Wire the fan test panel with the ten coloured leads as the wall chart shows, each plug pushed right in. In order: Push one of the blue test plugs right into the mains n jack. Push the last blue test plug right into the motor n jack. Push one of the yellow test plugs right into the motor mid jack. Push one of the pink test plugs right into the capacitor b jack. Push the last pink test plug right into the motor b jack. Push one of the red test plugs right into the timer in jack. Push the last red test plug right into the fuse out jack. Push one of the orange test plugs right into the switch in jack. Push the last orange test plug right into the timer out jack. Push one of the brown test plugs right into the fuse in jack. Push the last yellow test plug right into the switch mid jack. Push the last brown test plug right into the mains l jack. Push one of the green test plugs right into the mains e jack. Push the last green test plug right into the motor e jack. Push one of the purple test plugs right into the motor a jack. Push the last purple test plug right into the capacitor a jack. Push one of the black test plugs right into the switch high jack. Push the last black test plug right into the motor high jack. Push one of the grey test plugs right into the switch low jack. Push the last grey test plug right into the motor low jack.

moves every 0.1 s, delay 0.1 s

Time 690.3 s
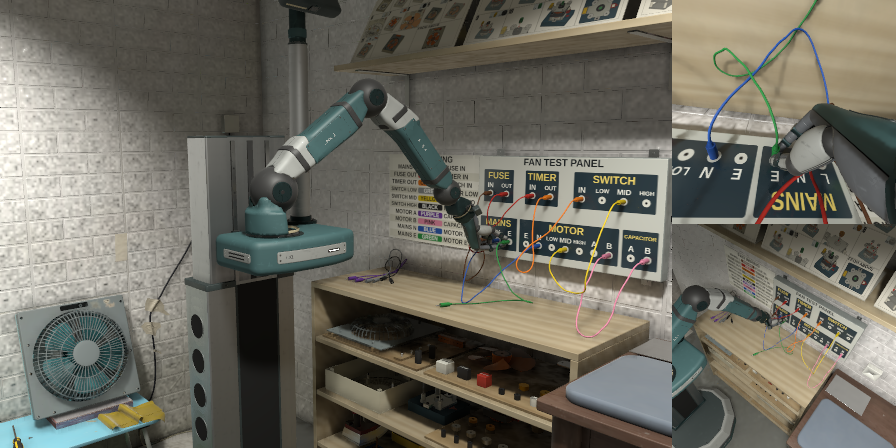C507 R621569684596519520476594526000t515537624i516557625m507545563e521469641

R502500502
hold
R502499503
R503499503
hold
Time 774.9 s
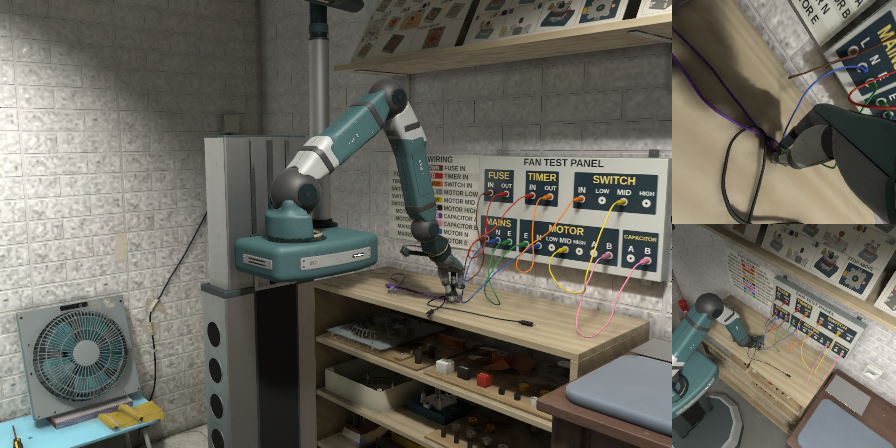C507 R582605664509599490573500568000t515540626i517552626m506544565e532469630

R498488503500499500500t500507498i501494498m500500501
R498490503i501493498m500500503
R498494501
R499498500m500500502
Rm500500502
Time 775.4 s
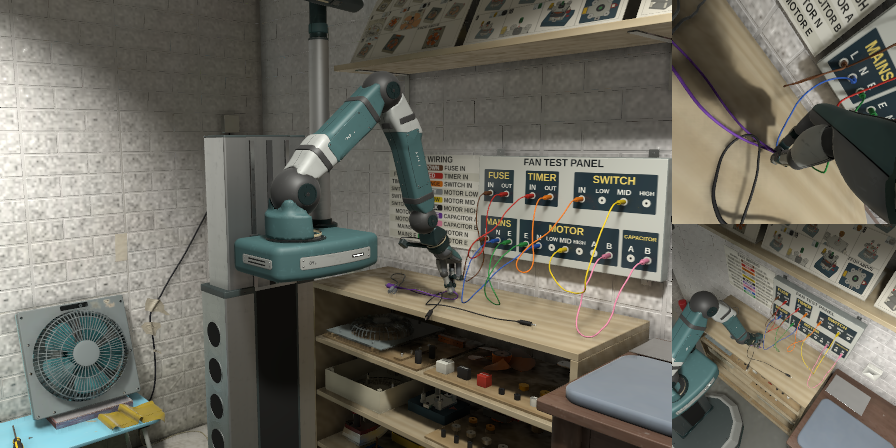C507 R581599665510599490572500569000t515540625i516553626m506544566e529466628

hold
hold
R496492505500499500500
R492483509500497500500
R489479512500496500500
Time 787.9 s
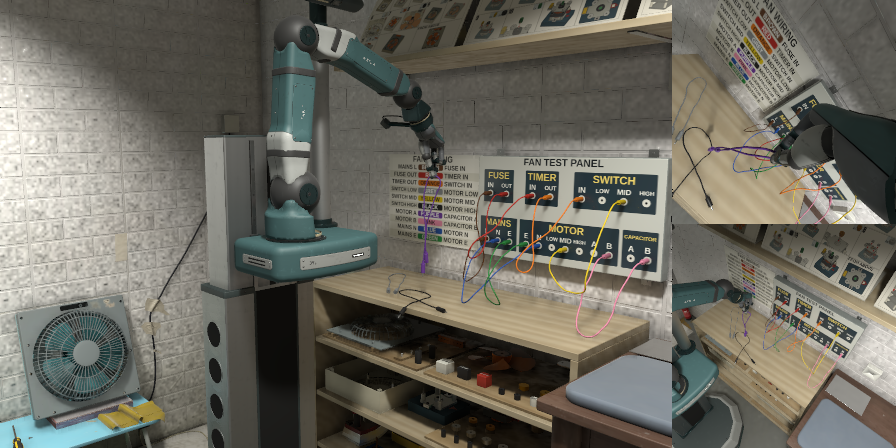C507 R569518664508599490569502572000t515540626i516552626m506544568e479439596

R520501473499508500500
R520502473500508500500
R521502473500508499500t500509497i501492497m500500499
R522502473500507499500t501510497
R522502474500507499500i502490497m500500498
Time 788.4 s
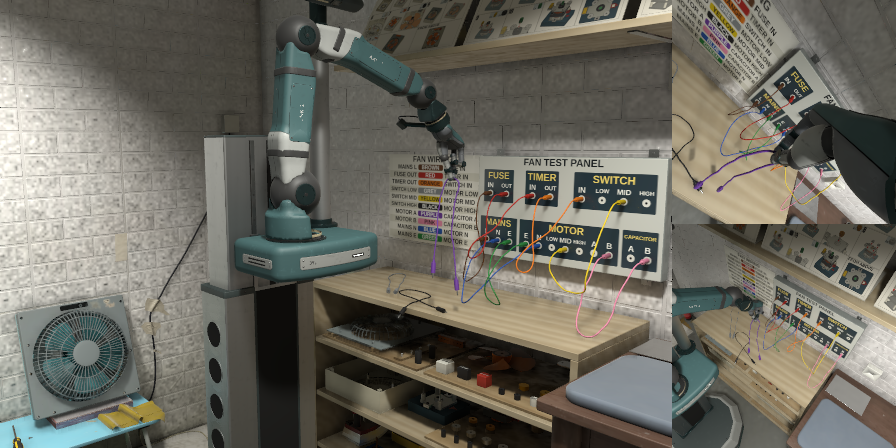C507 R579519650506599489579502561000t515540625i516553626m506544568e480439596

R522502474500508499500t501511496m500500497
R521502474500507500500i502489496
R521502474500507500500t500510497i501490497
R522501474500507499500t500512496i501490496m500500499
R521502474500507499500m500501498
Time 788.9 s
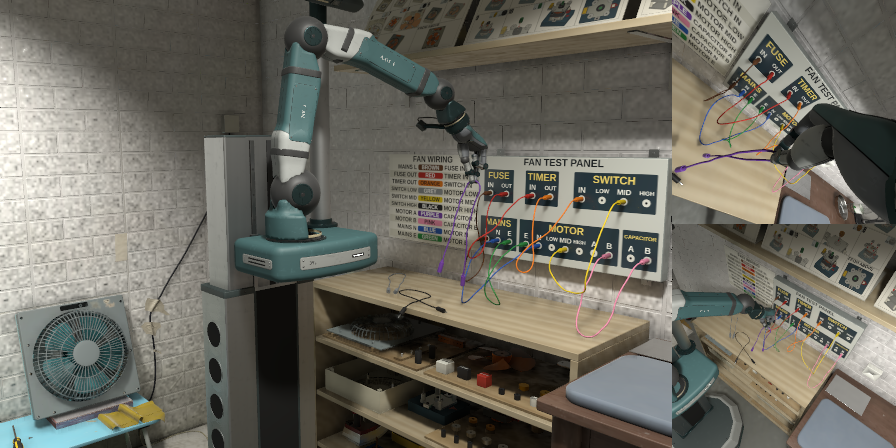C507 R590520637505599488587501550000t515540625i516552626m506544565e485439597

R521502474500507499500
R521502474500506499500t501510497i502490497
R522502474500506499500t501509497i502491497m500500501
R521501475500506499500t500508498i501492498m500499502
R518501477500505499500t500508498m500499503
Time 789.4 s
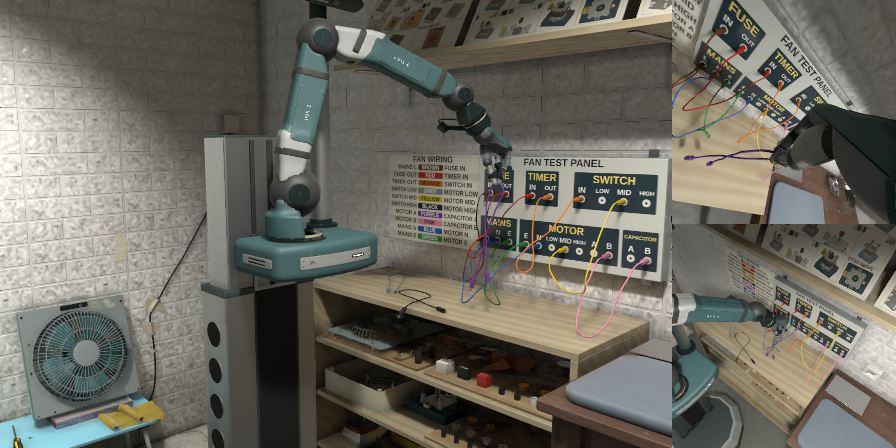C507 R602521624505599487592500539000t516539625i517551626m506545563e491440598

R515501480500504499500m500499503
R509501487500503499500
Rm500500502
hold
hold
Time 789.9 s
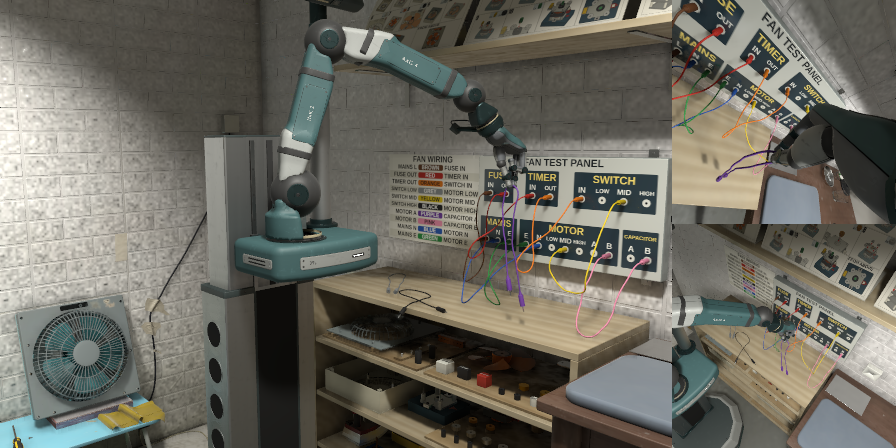C507 R607522617505599487594499533000t515540625i516553626m506544567e496441597

hold
B502500500
B511500500
B527500501
B541500501
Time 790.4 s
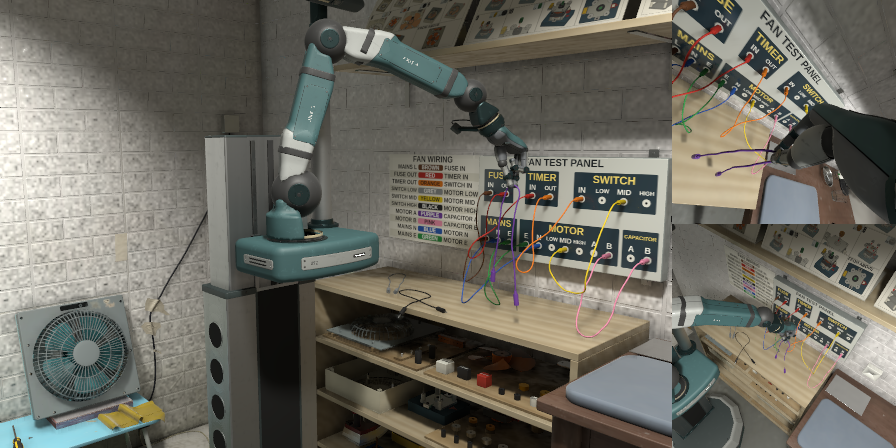C507 R608521615506599487594499533000t515540625i516553626m506544568e497441596

B550500501
B552500501
B548500501
B537500501
B522500500
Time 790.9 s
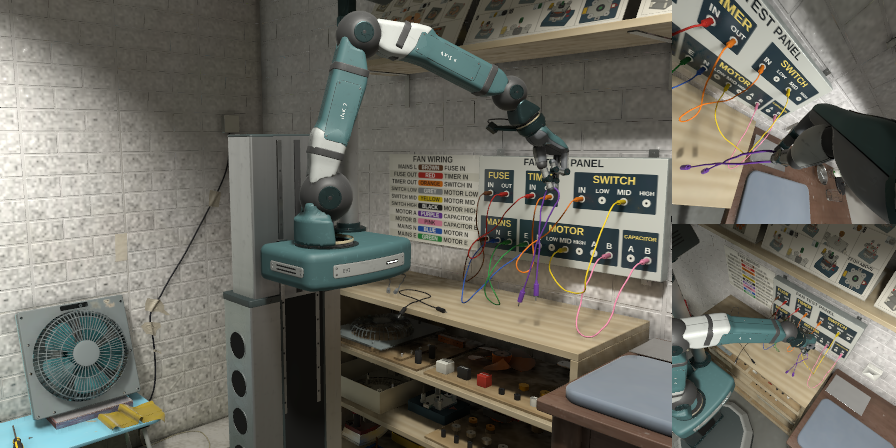C507 R626522595505599487594499534000t515540625i516553626m506544568e513441577

hold
hold
hold
hold
hold
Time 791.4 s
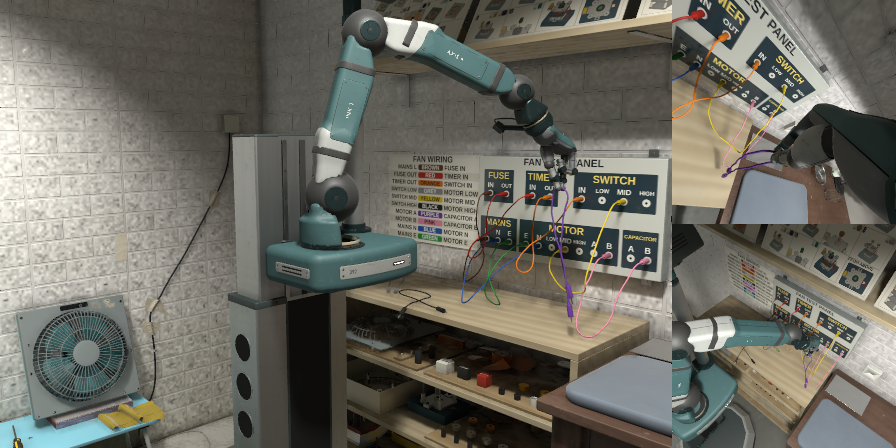C507 R628522593506599487594499534000t515540625i516553626m506544568e517441573

hold
hold
hold
hold
hold
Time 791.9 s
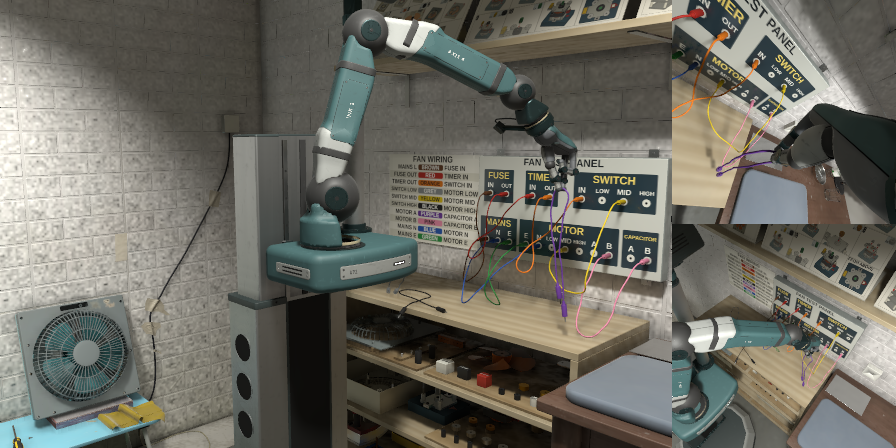C507 R628522593505599487594499534000t515540625i516553626m506544568e517441573

hold
hold
hold
R500501500
R499510502
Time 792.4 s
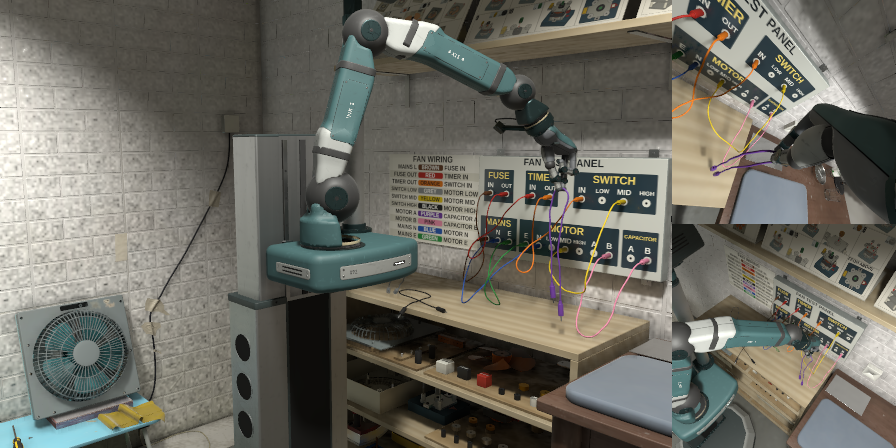C507 R628522593506599487594499534000t515540625i516553626m506544568e517441573

R498520505500499500500
R492520513500497501500
R485515520500495501500
R481511523500494501500
R480509523500494501500
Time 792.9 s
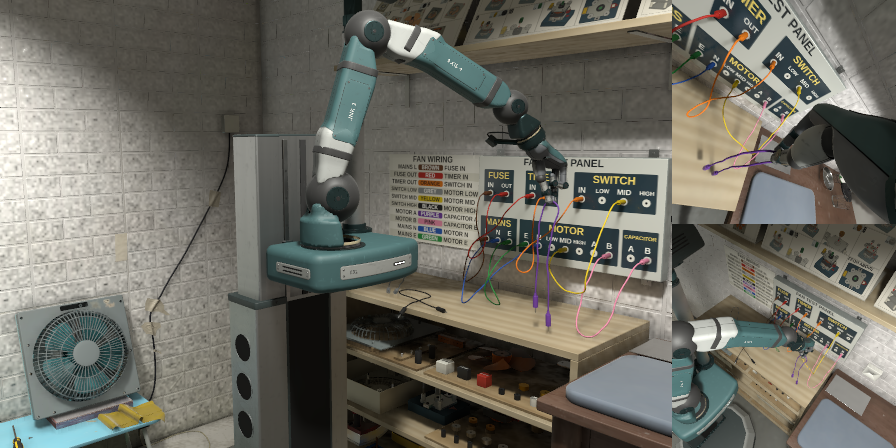C507 R624530599505599487592500539000t515540625i516553626m506544568e517441574

R480509524500493501500
R480510525500493500500
R480510524500494500500
R479510524500494500500
R479511524500493500500
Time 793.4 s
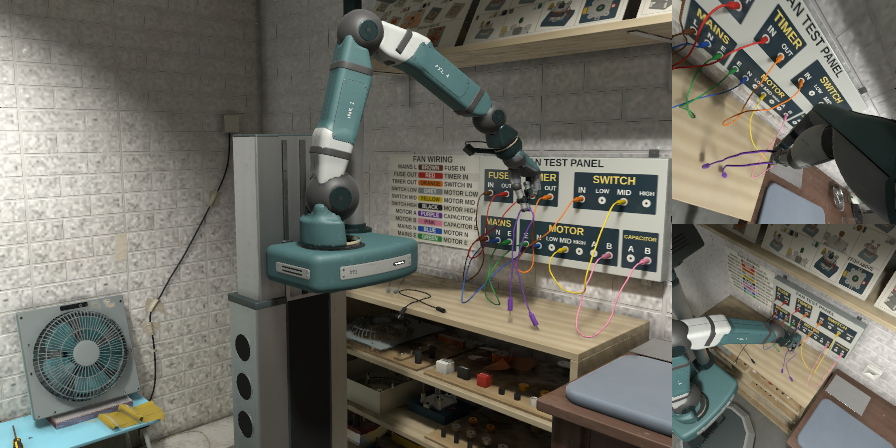C507 R613536611506599487587501549000t515540625i516553626m506544568e514441575

R479513524500493501500
R480514523500494501500
R481515522501494500500
R481516522501494500500
R482517522500494500500
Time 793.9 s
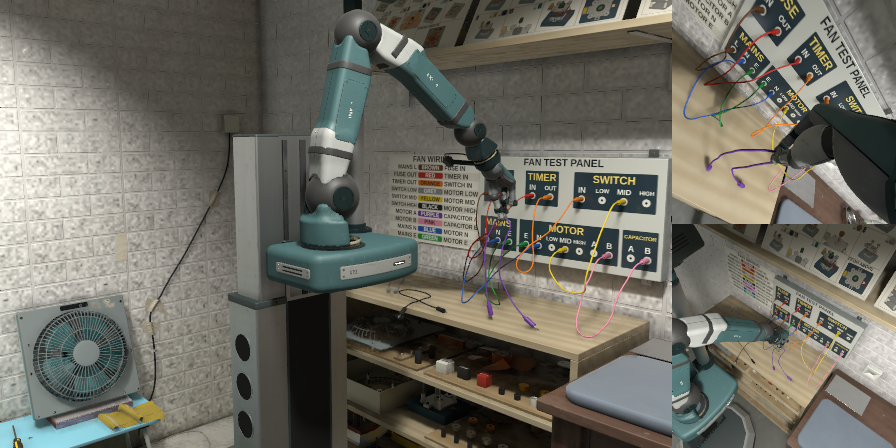C507 R603543623508599488580501560000t515540625i516553626m506544568e512440577

R482519521500494500500
R482520520500494500500
R483521519500494500500
R484522518500494500500
R484523518500495500500
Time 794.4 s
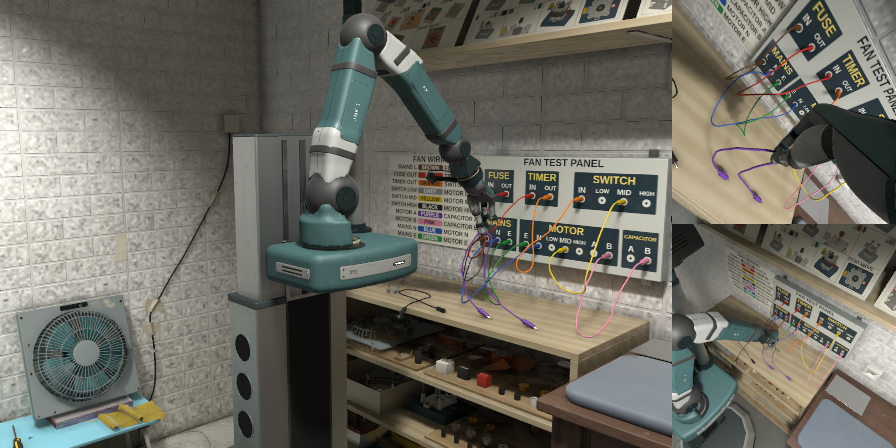C507 R594554633509599489573501569000t515540625i516553626m506544568e515441581

R485524517500495500500
R486525516500495500500
R486525515500495500500
R487526514500496500500
R488527513501496500500
